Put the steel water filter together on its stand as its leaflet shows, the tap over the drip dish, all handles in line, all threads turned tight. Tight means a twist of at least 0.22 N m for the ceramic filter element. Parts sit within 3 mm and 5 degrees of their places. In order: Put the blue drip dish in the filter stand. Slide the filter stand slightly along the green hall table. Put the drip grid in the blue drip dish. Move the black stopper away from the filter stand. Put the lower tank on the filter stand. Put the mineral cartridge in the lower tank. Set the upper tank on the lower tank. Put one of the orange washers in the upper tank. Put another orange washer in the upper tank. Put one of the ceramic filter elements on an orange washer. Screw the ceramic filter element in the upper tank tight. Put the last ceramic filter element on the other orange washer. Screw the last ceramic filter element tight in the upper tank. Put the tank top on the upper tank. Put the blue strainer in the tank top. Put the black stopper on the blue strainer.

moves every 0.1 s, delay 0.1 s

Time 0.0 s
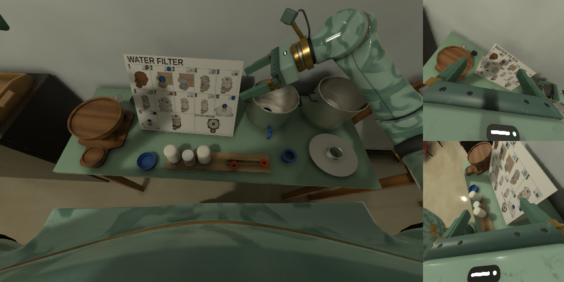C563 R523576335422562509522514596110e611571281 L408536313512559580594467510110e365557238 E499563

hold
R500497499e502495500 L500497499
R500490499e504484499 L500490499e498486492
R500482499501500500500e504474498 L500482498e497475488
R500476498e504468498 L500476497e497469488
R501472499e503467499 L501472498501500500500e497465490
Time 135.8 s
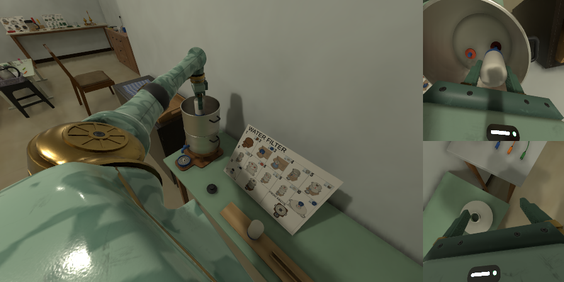C544 R639622174560580493488500401110e555595129 L484607420500600500475500597048e457558353 E552544

hold
hold
hold
L499500500
L497501500
L495501499
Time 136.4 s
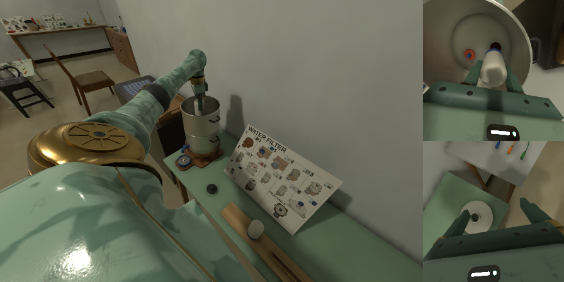C544 R639622174560580493488500401110e555595129 L484608420500600500475500597048e457558353 E552544

L495501499
L496501499
L496502499
L495502499
L495501499
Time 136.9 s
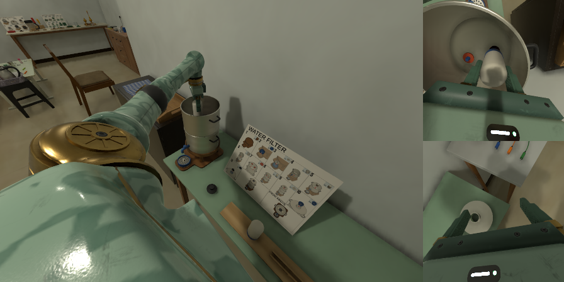C544 R639622174560580493488500401110e555595129 L482609419500600500475500597048e455558352 E552544

L495501498
L495501498
L496501499
L497502499
L498504499
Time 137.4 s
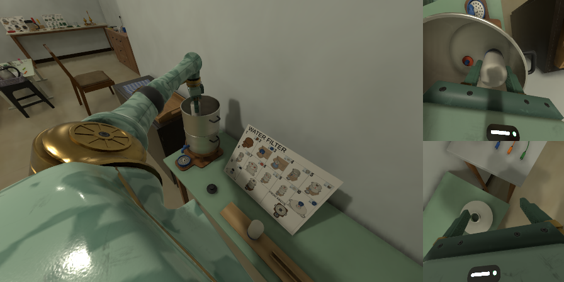C544 R639622174560580493488500401110e555595129 L479610419500600500475500597048e453559352 E552544

L499504500
L499504500
L499505500
L499505500
hold
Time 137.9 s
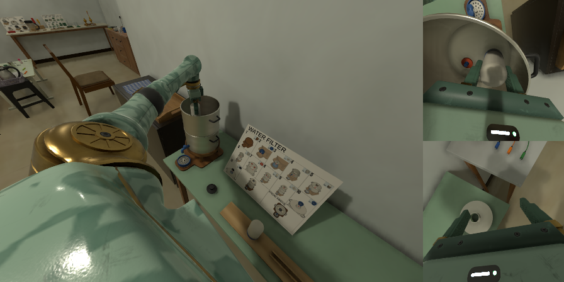C544 R639622174560580493488500401110e555595130 L479613419500600499475501597048e452560352 E552544

hold
L499502500501508500500
L499503500501518500500
L499504500501532500500
L500504500501543500500
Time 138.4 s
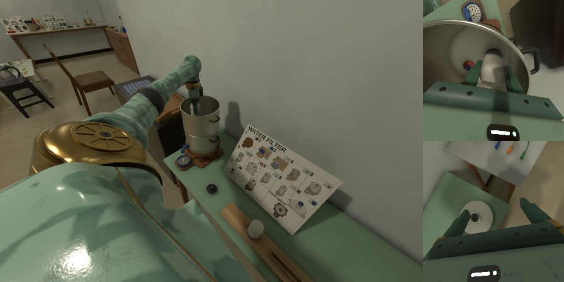C544 R639622174560580493488500401110e555595130 L479613419500600499493501600048e452560352 E552544

L500504500502549500500
L499504500502550500500
L499503500502550500500
L499503501502550500500
L499503501502550500500
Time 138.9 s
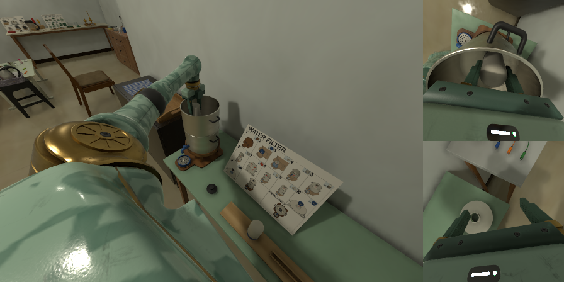C544 R639622174560580493488500401110e555595130 L479613419500600498573501568048e453561352 E552544

L499503501502550500500
L500503501502550500500
L499503501502550500500
L499503501502550499500
L499503501502550499500
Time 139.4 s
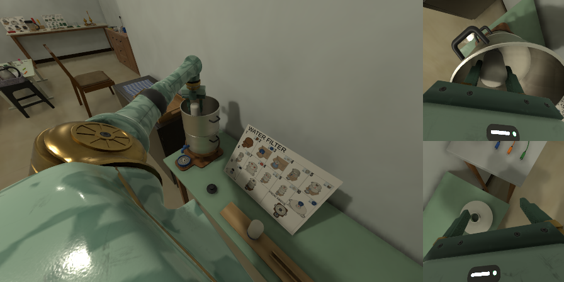C544 R639622174560580493488500401110e555595130 L479613419499600499599501483048e454561352 E552544

L499503500502550499500
L499503500501546499500
L499503501501529500500
L499503501501511500500
hold
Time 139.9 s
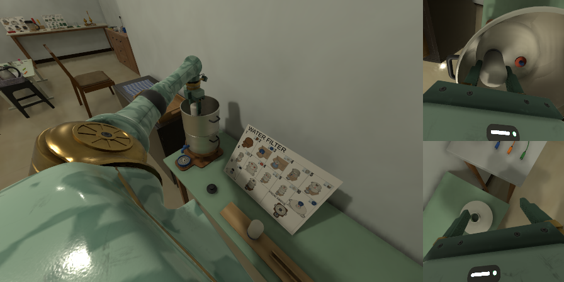C544 R639622174560580493488500401110e555595130 L479613419500600499564500423048e454562352 E552544

hold
L499500501500500500500
hold
hold
L499500500
L500499500
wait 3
L499500500500500500512
L499501500
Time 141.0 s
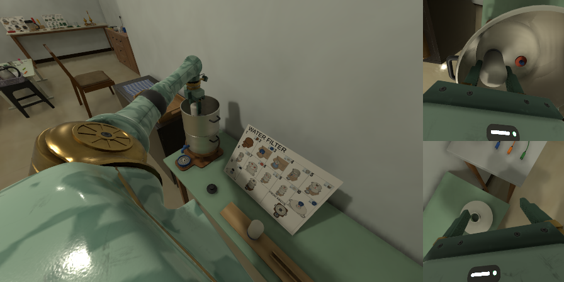C544 R639622174560580493488500401110e555595129 L479613419500600499563500423048e454562352 E552544

L499503500501495499500
L499502500501476499500
L499500500500456500500
L500500499499446500500
L501500499499444499500
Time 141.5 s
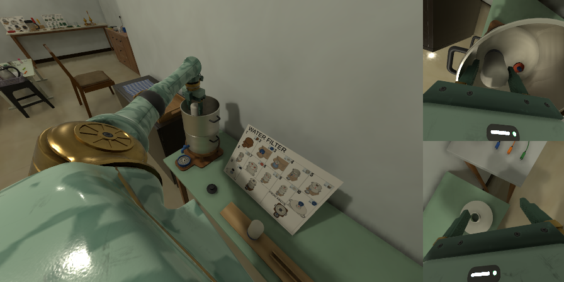C544 R639622174560580493488500401110e555595129 L479614419500600500586500448060e453562351 E552544

L500500500500444499500
L499500500500444500500
L499500500499444500500
L500499500499444499500
L500499500499444499500
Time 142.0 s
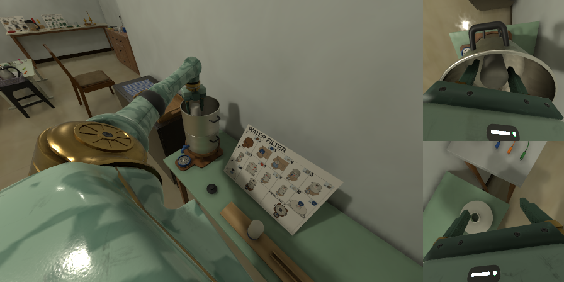C544 R639622174560580493488500401110e555595129 L479614419500600500588500548060e453562351 E552544

L500499499499444500500
L500500499499444500500
L500500500500444500500
L500500500500444499500
L500499500500444499500
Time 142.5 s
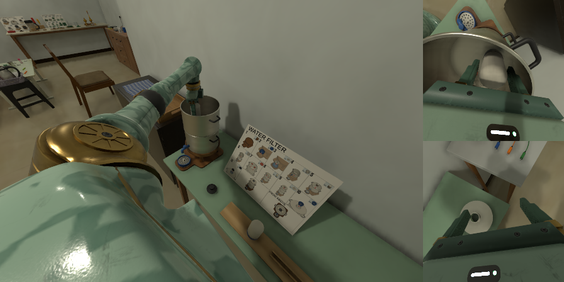C544 R639622174560580493488500401110e555595129 L479614419500600500503500600060e453562351 E552544

L499499500499444499500
L499499499499444499500
L500500499499444500500
L500500500499444500500
L500500500499444499500
